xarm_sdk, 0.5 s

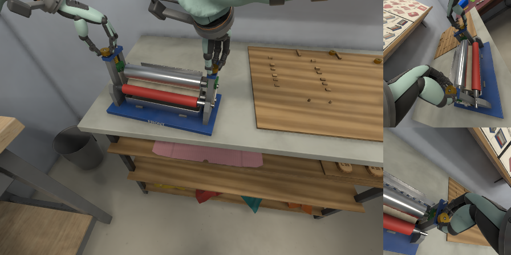R 592 -48 174, -1 3 -100, 83 -55 -3, 17, tips 11 23 104, 18 53 105, 3 52 105. L 664 222 177, -1 -3 -100, -45 89 -2, 17, tips 12 -24 104, 18 -55 106, 4 -54 105. Base. Head 0 34. Camera 233 1 402, 62 0 -78, 0 -100 0
right.set_servo_cartesian([591.8, -48.1, 174.5, -178.4, -1.2, 56.6])
right.set_gripper_position(178)
right.move_thumb(10.8, 23.2, 104.3)
right.move_index(17.8, 53.3, 105.0)
right.move_middle(3.0, 52.1, 104.5)
left.set_servo_cartesian([664.3, 222.2, 176.5, -178.6, -1.4, -153.1])
left.set_gripper_position(181)
left.move_thumb(12.4, -24.4, 104.1)
left.move_index(17.8, -54.6, 106.0)
left.move_middle(3.5, -53.9, 105.3)
base.move(0.0, 0.0, 0.0)
head.move(0.0, 34.4)

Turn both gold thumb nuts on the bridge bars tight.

right.set_servo_cartesian([592.8, -47.8, 176.0, -179.2, -0.9, 30.0])
right.set_gripper_position(23)
right.move_thumb(16.3, 38.2, 100.2)
right.move_index(16.9, 45.9, 102.6)
right.move_middle(3.0, 50.1, 104.5)
left.set_servo_cartesian([664.3, 223.5, 176.8, -178.5, -1.2, -179.5])
left.set_gripper_position(24)
left.move_thumb(14.4, -34.5, 101.2)
left.move_index(16.8, -42.5, 102.0)
left.move_middle(4.0, -48.8, 103.1)
base.move(0.1, 0.0, 0.0)
